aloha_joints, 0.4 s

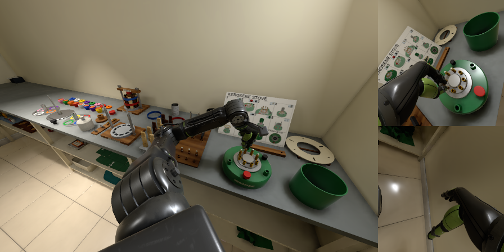R joints -24 13 -1 74 0 -19 0, 224 -324 511, -10 -20 -97, 99 7 -12, 96, tips 15 -12 123, 21 106 124, 4 106 125, -13 107 122, -28 104 102. L joints 31 62 -11 118 54 -90 34, 460 364 1036, 0 0 -100, -100 -10 0, 1, tips 16 -39 125, 24 -53 125, 6 -57 126, -10 -43 56, -22 -42 51. Torso joints 451. Base. Head 66 35. Camera 55 82 1437, 33 75 -57, 92 -40 0
[0.540, 1.082, -0.198, 2.059, 0.948, -1.579, 0.597, 0.01, 0.016, -0.039, 0.125, 0.024, -0.053, 0.125, 0.006, -0.057, 0.126, -0.010, -0.043, 0.056, -0.022, -0.042, 0.051, -0.427, 0.224, -0.010, 1.295, 0.008, -0.333, 0.002, 1.00, 0.015, -0.012, 0.123, 0.021, 0.106, 0.124, 0.004, 0.106, 0.125, -0.013, 0.107, 0.122, -0.028, 0.104, 0.102, 0.451, 0.000, 0.000, 0.000, 1.158, 0.610]

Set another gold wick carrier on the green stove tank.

[0.705, 0.920, -0.354, 1.939, 0.898, -1.562, 0.468, 0.00, 0.015, -0.047, 0.122, 0.023, -0.050, 0.124, 0.006, -0.050, 0.123, -0.010, -0.042, 0.056, -0.021, -0.041, 0.052, -0.426, 0.224, -0.011, 1.294, 0.009, -0.332, 0.002, 1.00, 0.015, -0.012, 0.123, 0.021, 0.106, 0.124, 0.004, 0.106, 0.125, -0.013, 0.107, 0.122, -0.028, 0.104, 0.102, 0.451, 0.000, 0.000, 0.000, 1.157, 0.609]
